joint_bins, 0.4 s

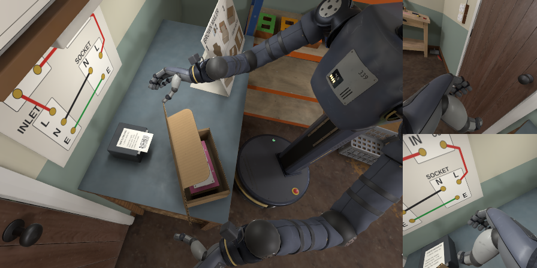R joints 38 17 -32 102 -11 -82 112, 687 -160 181, 73 36 -58, 45 -89 0, 62, tips 15 9 124, 21 85 126, 4 86 125, -12 86 121, -28 88 109. L joints 34 29 -8 92 15 -62 84, 717 339 182, 68 -46 -58, -56 -83 1, 62, tips 15 -8 124, 21 -85 125, 4 -85 125, -13 -86 122, -28 -88 110. Torso joints 714. Base. Camera 669 313 751, -15 -44 -89, -97 22 5

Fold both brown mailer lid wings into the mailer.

128 128 128 127 129 129 128 165 128 128 128 128 128 128 128 128 128 128 128 128 128 128 128 129 127 127 126 127 128 128 164 128 128 128 128 128 128 128 128 128 128 128 128 128 128 128 128 128 128 128
